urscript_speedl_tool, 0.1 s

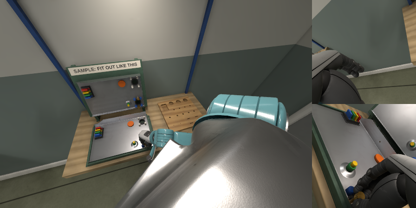R -57 578 246, -3 100 -1, -71 -2 70, 6, tips 13 35 124, 24 56 125, 6 56 124. L -447 378 -98, 0 100 0, 76 0 -65, 96, tips 15 12 123, 21 -106 124, 4 -106 125. Base. Head -50 46. Camera 633, 0 72 69, 100 0 0

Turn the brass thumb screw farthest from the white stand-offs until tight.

speedl(in_tool([0.007, 0.003, 0.000, 0.00, -0.03, 2.04]), a=5) # right
rq_move(255) # right
set_thumb([0.000, 0.000, 0.000]) # right
set_index([0.000, 0.000, 0.000]) # right
set_middle([0.000, 0.000, 0.000]) # right
speedl(in_tool([0.000, 0.000, 0.000, 0.00, 0.00, 0.00]), a=5) # left
rq_move(0) # left
set_thumb([0.000, 0.000, 0.000]) # left
set_index([0.000, 0.000, 0.000]) # left
set_middle([0.000, 0.000, 0.000]) # left
set_base([0.000, 0.000, 0.00])
set_head([0.00, 0.00])
